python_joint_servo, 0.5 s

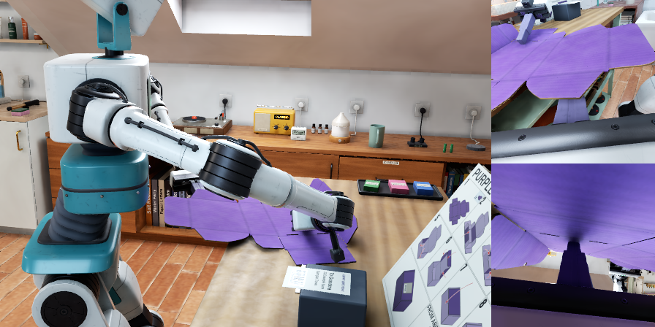R joints 77 43 -107 73 -18 50 -103, 522 -85 859, 1 88 -47, -100 1 -1, 0. L joints 56 77 -113 123 18 22 -158, 295 111 836, 26 -91 -33, -96 -28 0, 0. Torso joints 351. Base. Camera 177 -1194 1350, 16 95 -28, 99 -16 2
right.servo_j([1.350, 0.748, -1.864, 1.278, -0.307, 0.872, -1.804])
right.gripper.move(0.000)
left.servo_j([0.972, 1.349, -1.970, 2.139, 0.321, 0.382, -2.763])
left.gripper.move(0.000)
torso.move(0.351)
base.move(0.000, 0.000, 0.000)

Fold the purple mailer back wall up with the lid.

right.servo_j([1.349, 0.737, -1.883, 1.268, -0.324, 0.866, -1.792])
left.servo_j([1.553, 1.352, -2.195, 2.240, -0.376, 0.337, -1.798])
torso.move(0.350)
